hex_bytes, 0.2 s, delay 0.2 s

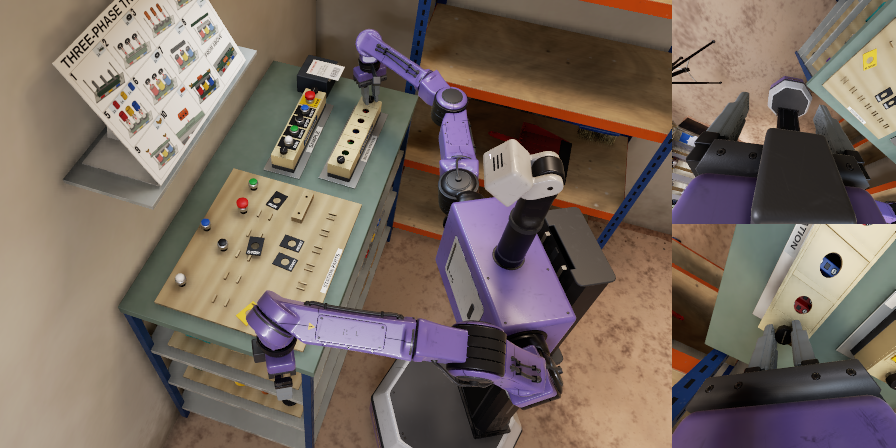R 147 1310 1469, 9 99 -6, -92 6 -38, 24. L -77 1077 443, 0 100 0, -18 0 98, 94. Base. Camera 1397, 2 81 59, 100 -3 0

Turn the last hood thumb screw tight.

805807801780861D8DD5B800800800800800800000800800800
